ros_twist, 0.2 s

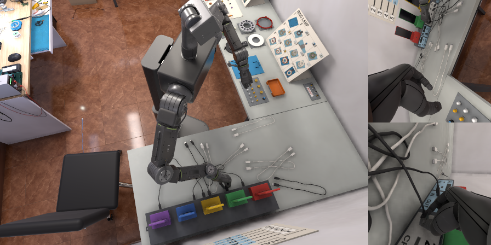R 445 -355 823, 45 -53 -72, 74 67 -3, 3, tips 16 29 104, 13 52 105, 6 38 53, -8 36 47, -18 35 43. L 335 258 968, 39 18 -90, -42 91 0, 16, tips 13 -19 105, 13 -59 105, 5 -36 62, -8 -34 55, -18 -33 50. Base. Camera 278 -554 2103, -16 34 -93, 91 40 -1

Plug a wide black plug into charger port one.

right_twist: {linear: {x: -0.011, y: 0.022, z: 0.001}, angular: {x: 0.00, y: 0.00, z: 0.00}}
right_gripper: {position: 0.000}
right_thumb: {thumb_x: -0.006, thumb_y: 0.003, thumb_z: -0.002}
right_index: {index_x: 0.000, index_y: 0.000, index_z: 0.000}
right_middle: {middle_x: 0.000, middle_y: 0.000, middle_z: 0.000}
right_ring: {ring_x: 0.000, ring_y: 0.000, ring_z: 0.000}
right_little: {little_x: 0.000, little_y: 0.000, little_z: 0.000}
left_twist: {linear: {x: 0.000, y: 0.000, z: 0.000}, angular: {x: 0.00, y: 0.00, z: 0.00}}
left_gripper: {position: 0.016}
left_thumb: {thumb_x: 0.000, thumb_y: 0.000, thumb_z: 0.000}
left_index: {index_x: 0.000, index_y: 0.000, index_z: 0.000}
left_middle: {middle_x: 0.000, middle_y: 0.000, middle_z: 0.000}
left_ring: {ring_x: 0.000, ring_y: 0.000, ring_z: 0.000}
left_little: {little_x: 0.000, little_y: 0.000, little_z: 0.000}
cmd_vel: {linear: {x: 0.000, y: 0.000}, angular: {z: 0.00}}
